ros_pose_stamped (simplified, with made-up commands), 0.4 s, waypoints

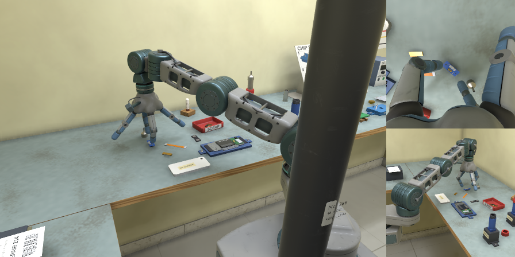R 627 252 45, -1 0 -100, 100 6 -1, 55, tips 0 -37 158, 124 0 138, 0 37 157, -124 0 138. Base. Camera -247 356 465, 87 -26 -42, -30 -95 -3
pose: {position: {x: 0.6267, y: 0.2524, z: 0.0453}, orientation: {x: -0.684, y: -0.730, z: 0.003, w: 0.001}}
gripper: {position: 0.0548}
thumb: {thumb_x: 0.0000, thumb_y: -0.0369, thumb_z: 0.1576}
index: {index_x: 0.1238, index_y: 0.0000, index_z: 0.1384}
middle: {middle_x: 0.0000, middle_y: 0.0369, middle_z: 0.1572}
ring: {ring_x: -0.1239, ring_y: 0.0000, ring_z: 0.1383}
base: {forward: 0.0000, left: 0.0000, turn_left: 0.000}

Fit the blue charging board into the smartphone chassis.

pose: {position: {x: 0.6259, y: 0.2538, z: 0.0349}, orientation: {x: -0.681, y: -0.733, z: -0.001, w: 0.002}}
gripper: {position: 0.0455}
thumb: {thumb_x: 0.0000, thumb_y: -0.0319, thumb_z: 0.1576}
index: {index_x: 0.1238, index_y: 0.0000, index_z: 0.1387}
middle: {middle_x: 0.0000, middle_y: 0.0329, middle_z: 0.1572}
ring: {ring_x: -0.1245, ring_y: 0.0000, ring_z: 0.1383}
